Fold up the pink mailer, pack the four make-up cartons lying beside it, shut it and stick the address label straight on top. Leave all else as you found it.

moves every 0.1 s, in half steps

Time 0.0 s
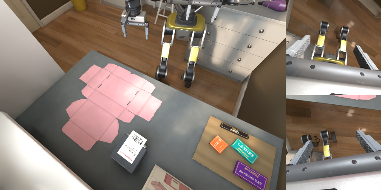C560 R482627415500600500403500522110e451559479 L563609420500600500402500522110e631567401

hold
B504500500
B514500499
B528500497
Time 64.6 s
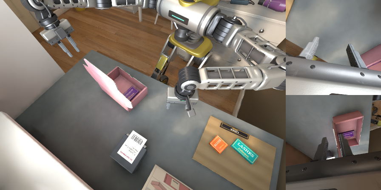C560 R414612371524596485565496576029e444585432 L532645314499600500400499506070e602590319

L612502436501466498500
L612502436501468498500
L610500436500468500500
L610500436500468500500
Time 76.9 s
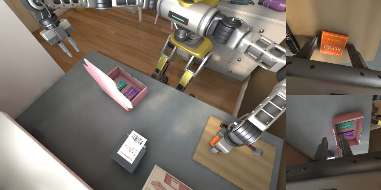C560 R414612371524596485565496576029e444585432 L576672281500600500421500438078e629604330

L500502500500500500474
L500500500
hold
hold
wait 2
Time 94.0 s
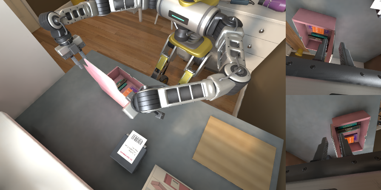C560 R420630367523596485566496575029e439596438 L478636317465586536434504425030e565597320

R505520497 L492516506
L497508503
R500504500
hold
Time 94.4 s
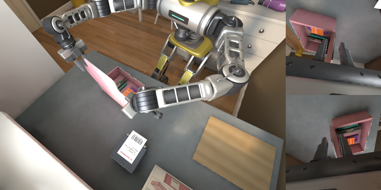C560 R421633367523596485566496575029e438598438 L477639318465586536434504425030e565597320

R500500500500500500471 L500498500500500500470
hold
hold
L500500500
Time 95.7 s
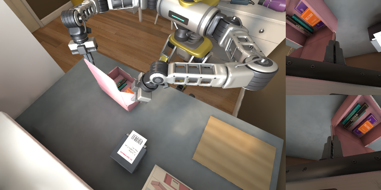C560 R428632370504597475600497506002e434600452 L480638326451587499506503400002e578586319

R528500495501580502500 L489500532497422495500
R527502491499582504500 L484500531497418497500
R524502486496580507500 L481504526495420503500
R520504480489574510500 L475506516489426510500
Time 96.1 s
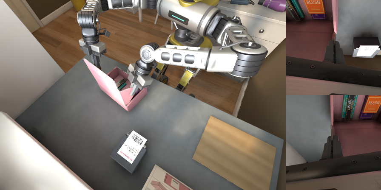C560 R434632369486596477585500448002e434598450 L477638332461587470562501422002e565578324

R513512483479558515500 L476512506483442516500e426482536
R503520488469532525500 L480520497473468526500
R499526496462510533500 L486528490462490533500
R498534499461500537500 L491534487457500536500
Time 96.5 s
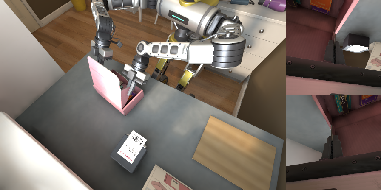C560 R436636366463585463568497427002e433601454 L473642333456570443581503441002e554576329

R498536501464498536500 L494534490460502533500
R500532506469496533500 L497532495466502528500
R500522506477498523500 L499524498476502521500
R501510502491500512500 L500514500487502509500e484514506
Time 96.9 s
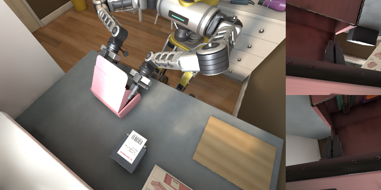C560 R436643367447563443571496430002e432609463 L472648331443542430578504438002e548584330

hold
L499502498500500500500
hold
hold
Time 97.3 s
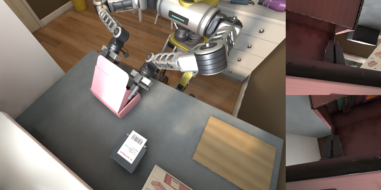C560 R436643367446561442571496430002e432610463 L472649331442540429578504438002e547584330

R498500499501500498514
hold
hold
hold
R504498501
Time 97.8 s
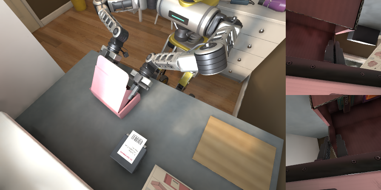C560 R436643367446562442571496430016e432610463 L472649331442540429578504438002e547584331

R518486517e498484508
R534472536502498501540
R537456547512492503540 L501502498
R532444550525482507536
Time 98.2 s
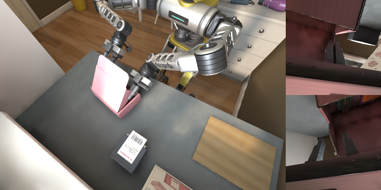C560 R441639372447562443572497431045e432605466 L472649331441540430578504437002e547584330

R517432544543468511500
R505426535554456514500
R499428520557448513500
R498434508556444508500
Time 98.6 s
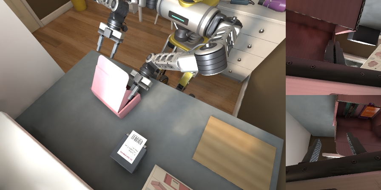C560 R444622381457577454589526462066e433593468 L472649331442540429578504438002e547584330

R498444485554440506500
R499454463550438505500
R499464442547434502500
R498470429544432499500
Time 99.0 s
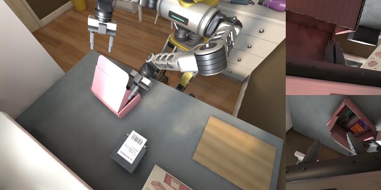C560 R444611374473591470592534518066e436584455 L472649331442540429578504438002e547584330

R499474425540434496500
R498476427536434495500
R500490430527444493500
R505510433518458494500
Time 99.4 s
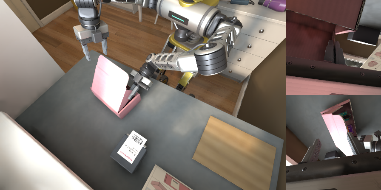C560 R444607358488598487573518566066e446579432 L472649331442540429578504438002e547584330

R509534442511476497500
R512548454
R515544481
R520534511498500501500
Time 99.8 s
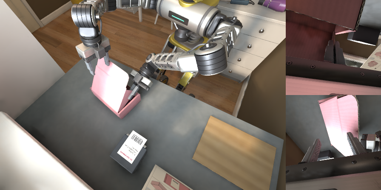C560 R447615349491599491566513574066e451582423 L472649331442540429578504438002e547584330

R520534526
R521542524
R514552516
R506562508
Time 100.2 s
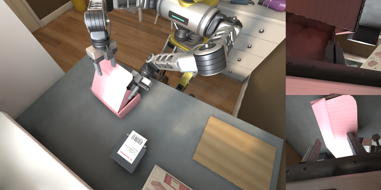C560 R452623354491599490566514574066e446587428 L472649331441539429578504438002e547585331

R495562497505500497500
R487560486511500490500
R480552480519502484500
R479544478522502481500
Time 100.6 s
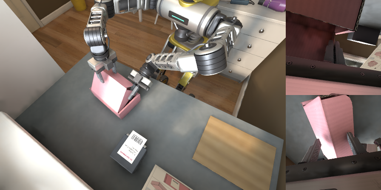C560 R450634352498600498566502575067e448592424 L472649331442540429578504438002e547584331

R486530484516500486500
hold
hold
hold
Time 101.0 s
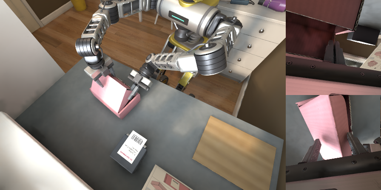C560 R449637350505600506566492575066e453594418 L472649331442540429578503438002e547584331

R494504498499498502500
R491504502499496502500 L499500502502500501514
R495504505
R500504508498500501490 L503500505
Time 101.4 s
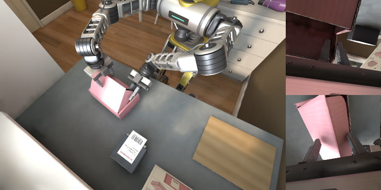C560 R448637350505600506564492576066e452594418 L472649331442540429578504438017e547584331

L522498525
R499502502500500500500 L544492545497502495514e497486505
L564480540484512475500e505460512
R499504502499500502500 L574474517468524450500e524432512
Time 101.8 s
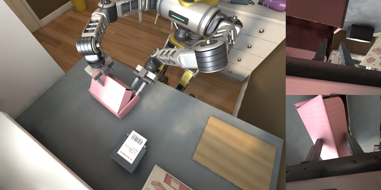C560 R448637351505600505564493576058e451594419 L481647339442541429576495435030e547580332

R505512505491500510500 L566478470459530437500e547424508
R509522513481500518500 L549488424458532433500e572440492
R510530515474500522500 L523498396458534431500e582480470
R510536515471500525496 L501504385460536432500e579514461
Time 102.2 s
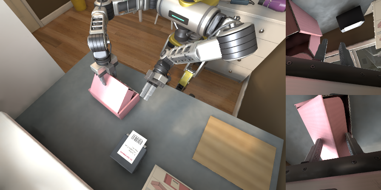C560 R450641353493599492564511576057e444595428 L491643325446546429543443430030e561569330

R509542513468500527500 L490508380460536432500e565526465
R509544513468500527495 L490508382460538434500e553534471
R506538508472500521500 L490516390463538436500e540538473
R505528505479500515500 L492528405470534442500e525546478
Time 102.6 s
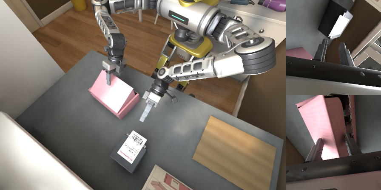C560 R452648356475592471559538571053e438599439 L490645303451551429495417444030e573576323

R501518502490500508500 L494546443482522464500e512560478
L497558479493508488500e506568479
L499540496e504546486
hold
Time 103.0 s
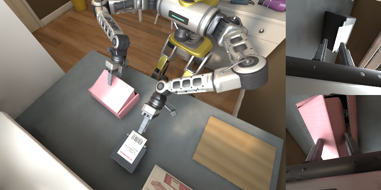C560 R453651356470588464557547568053e437600441 L489655292453553430470415456030e575588319

hold
hold
R506508508518500486500
R515512514532500473517 L499500498
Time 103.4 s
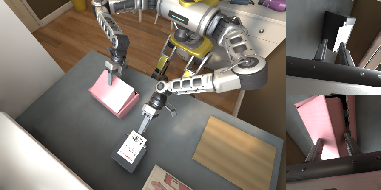C560 R453651357473591469559541570053e438600440 L489655292453553429470415456030e575588319

R517514515537498468500 L490500485e499512498
R513516514537498470514 L481500470e499522496
R510518511532500473500 L481502468e497520497
R507520506526500478500 L485498478e494506500
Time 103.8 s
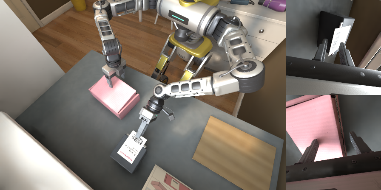C560 R456654360494600493564509577078e440601433 L486656287453553429471415456030e574591318

R503520503516500486500 L490488489
R501520502 L497482497500500500470
R501514502 L500488500
hold
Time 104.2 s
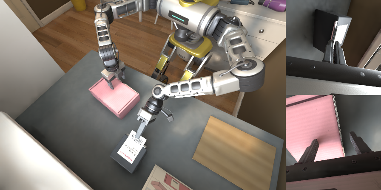C560 R456657360500600499564501577079e442603431 L485653285453553429470415456000e574590319

hold
hold
hold
R496482499502502499460 L499482502
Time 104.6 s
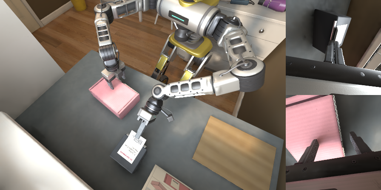C560 R456657360500600499564501577078e442603431 L485653285453553429471415456000e574590319

R490462497502510501460 L499458502
R475460493495538503460 L501426502
R459478489493568504478 L499414504e516452510
R450488487491580504500 L485420527e498452514
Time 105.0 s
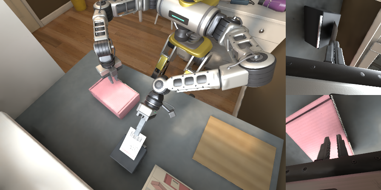C560 R451651359498600497583503556017e442600432 L485639286453553429471415456000e577583320

R448488486489582503500 L471436554500502500500e481460516
R447488488487582503500 L458464580500504500500e461472516
R448490486485582500500 L452490595500504500500e441482520
R446492486484582500500 L449500600500504500500
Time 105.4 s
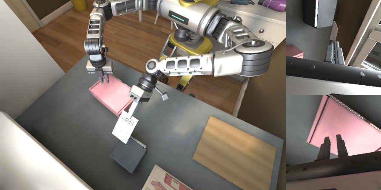C560 R440648356493599491600507496017e441599433 L476630302451553431470415457000e569576324

R446490486484580498500 L449502600500504500500
R450490487484578498500 L448500602500506500500
R456492488484572498500 L446500602500506500500e426492538
R471494492490544497500 L447502600500504500500e424494546
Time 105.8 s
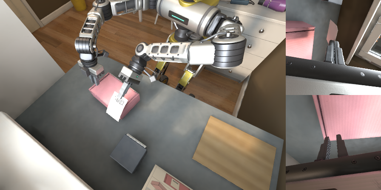C560 R428646353487598485581502441017e441599433 L465630324449553433468415458000e553575331

R490498497496514499500 L449500600500504500500e427498549
L448500602500506500500e430502554
L452502597500506500500
L465516569
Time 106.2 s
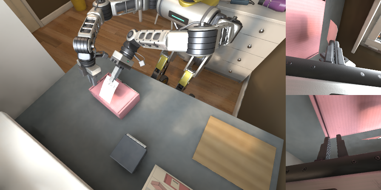C560 R427646352487598484577500436017e441599433 L455630344447553434466415459000e537575342

L480528538
R500500500 L492522516
hold
hold
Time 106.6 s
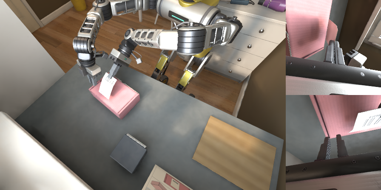C560 R427646353486598484577500436017e441599433 L451634352446553434466415459000e533578346

hold
hold
hold
L498518506
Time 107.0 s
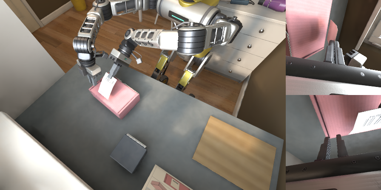C560 R427646353487598484577500436017e441599433 L451634352446553435466415459000e533578346

L499536510
L505546514
R503500497 L511546513
R520504480 L513544514
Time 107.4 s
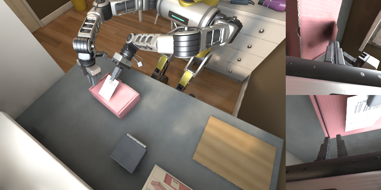C560 R427646352487598484577500436017e441599433 L452643355446553435466415459000e530583347

R539508463 L511540513
R550518451 L510538511
R551526447 L506534508
R539532461 L503520503
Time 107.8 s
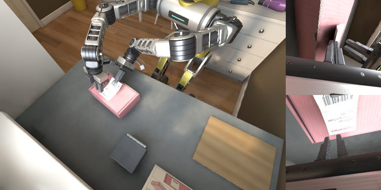C560 R437650343487598484577500436017e447600423 L454652357446553435466415459000e528587348

R524534479
R510534492
R503530497 L500500500
R498518499
